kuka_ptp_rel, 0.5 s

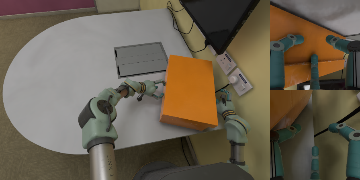R joints -1 2 16 116 16 -57 110, 527 -369 62, 88 -26 -41, -30 -95 -3, 66, tips 0 -41 146, 35 20 146, -35 21 146. L joints 83 11 -131 56 9 35 10, 630 -55 67, 17 -81 -56, 68 51 -52, 53, tips 0 34 147, 30 -18 147, -29 -18 147. Torso joints 359. Camera 241 175 761, 50 -10 -86, -18 -98 0

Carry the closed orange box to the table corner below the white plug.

R: PTP_REL {A1 -0.30, A2 0.23, A3 -0.24, A4 -0.93, A5 -0.58, A6 1.32, A7 0.14}
R: GRIP(70.1)
L: PTP_REL {A1 -0.89, A2 -0.38, A3 0.12, A4 -1.18, A5 -0.22, A6 0.44, A7 -0.35}
L: GRIP(67.9)
L: SET_index({index_x 1.0, index_y 0.1, index_z 0.0})
